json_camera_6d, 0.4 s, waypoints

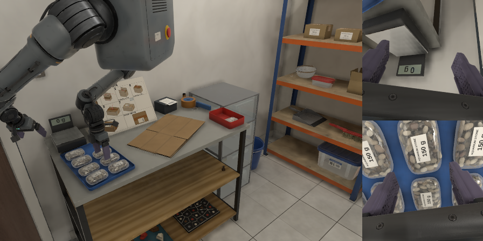R -375 157 1179, 3 90 44, 73 28 -62, 76. L -703 65 1174, 0 48 88, -100 5 -3, 94. Base. Camera 714, -3 -90 -44
{"right": {"position": [-0.375, 0.157, 1.179], "rotation": [0.685, -0.342, 0.643, 0.728, 0.283, -0.625], "gripper": 0.076}, "left": {"position": [-0.703, 0.065, 1.174], "rotation": [0.061, 0.875, -0.480, -0.998, 0.054, -0.029], "gripper": 0.094}, "base": [0.000, 0.000, 0.000]}

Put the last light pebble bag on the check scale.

{"right": {"position": [-0.429, 0.184, 1.136], "rotation": [0.708, -0.334, 0.622, 0.705, 0.293, -0.646], "gripper": 0.076}, "left": {"position": [-0.703, 0.065, 1.173], "rotation": [0.061, 0.875, -0.480, -0.998, 0.054, -0.029], "gripper": 0.094}, "base": [0.000, 0.000, 0.000]}
